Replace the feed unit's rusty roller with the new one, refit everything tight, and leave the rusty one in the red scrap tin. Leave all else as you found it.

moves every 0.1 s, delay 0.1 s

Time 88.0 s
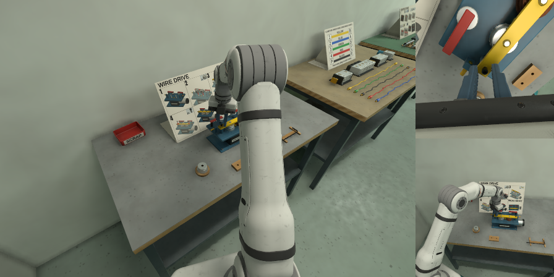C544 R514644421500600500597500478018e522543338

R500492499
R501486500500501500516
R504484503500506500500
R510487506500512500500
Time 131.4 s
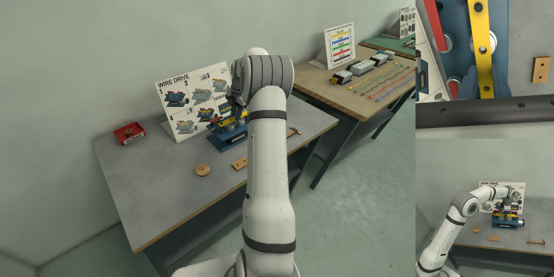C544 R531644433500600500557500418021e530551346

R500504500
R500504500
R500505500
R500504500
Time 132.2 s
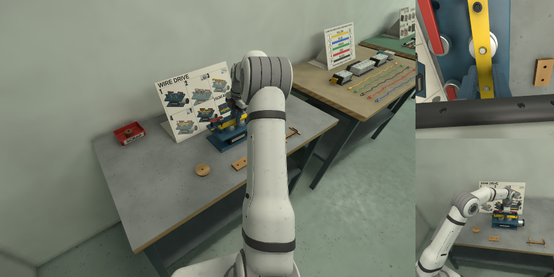C544 R531647433500600500557500418021e530552347

hold
hold
hold
hold
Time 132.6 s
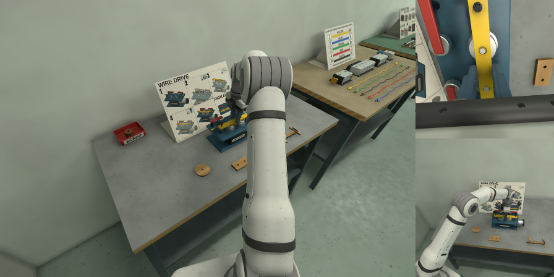C544 R531647433500600500557500418021e530552346

R500500500500500500514
R500500500500500500512
hold
hold
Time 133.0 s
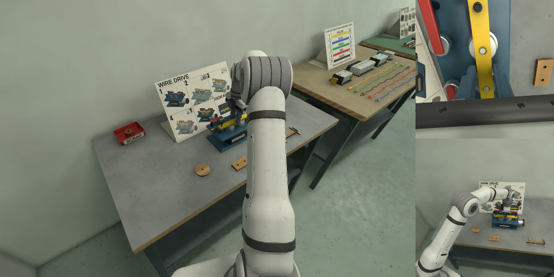C544 R531647433500600500557500418033e530552346

hold
R500497499
R500494499
R500492500
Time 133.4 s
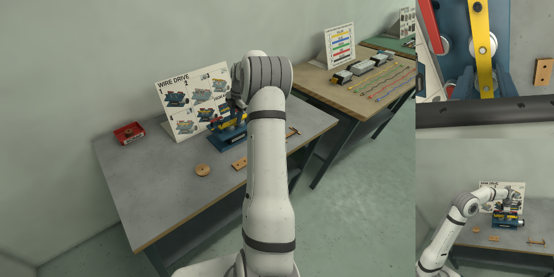C544 R531646433500600500557500418033e530551346

R500491500500500500487
R498490498
R495487495500499500500
R485485490500496500500
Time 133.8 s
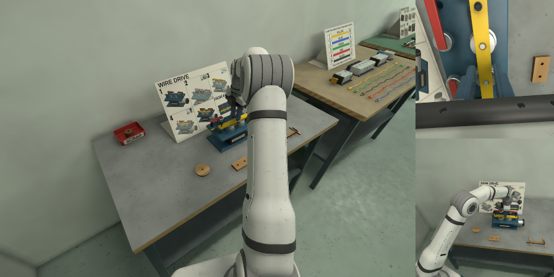C544 R530642432500600500558500418020e529549344

R474485483500493500500
R467487477500492500500
R467489476500492500500
R475497482499494500500
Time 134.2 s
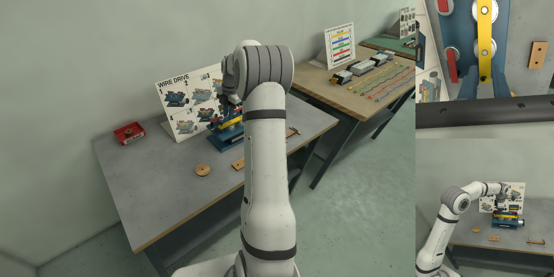C544 R516636423501600500567500426020e524542337

R487509492
R496513498
R500507500500500501500
R500500499
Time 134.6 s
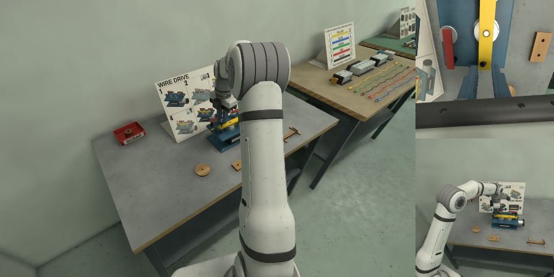C544 R514640421500600500568500427020e523542336

hold
R500500500500500500496
R500503500
R500506500
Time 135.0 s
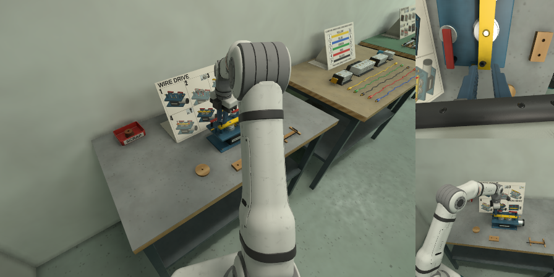C544 R514640421500600500568500427016e523542336

R500509500
R500510500
R500507500
hold
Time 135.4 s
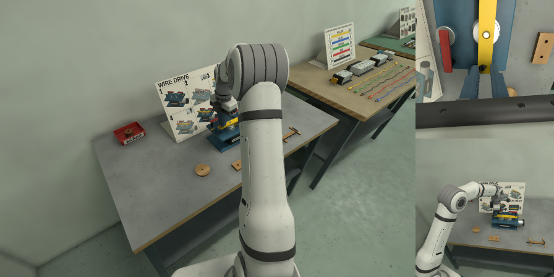C544 R514643421500600500568500427016e523543337

R500502500500500500484
hold
hold
hold
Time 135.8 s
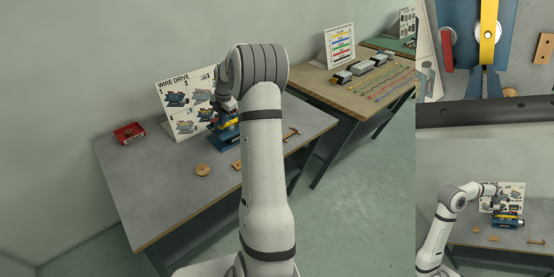C544 R514643422500600500568500427000e523543338

R500502500
hold
hold
hold
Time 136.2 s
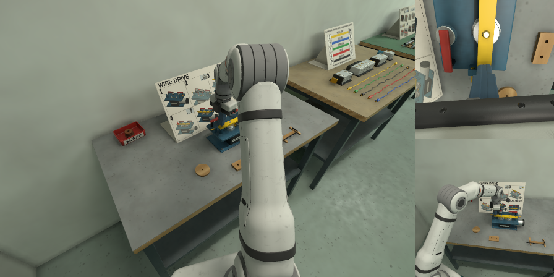C544 R514643421500600500568500427000e523543337

R500499500
R500497500500500500520
hold
hold
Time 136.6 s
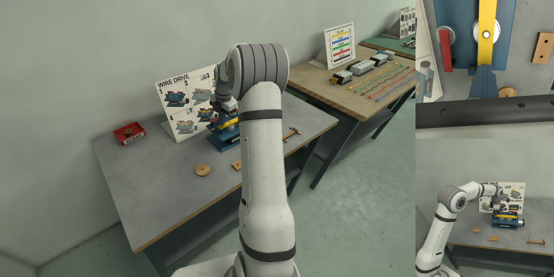C544 R514642421500600500568500427008e523543337

hold
hold
hold
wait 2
R500499500500524500500
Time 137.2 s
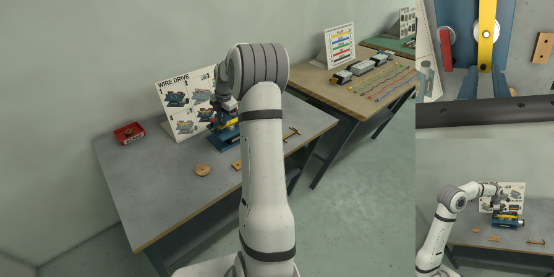C544 R514642421500600500568500427020e523543337

R500499500500546500500
R500500500500547500500
R500501500500537500500
R500501500500532500500
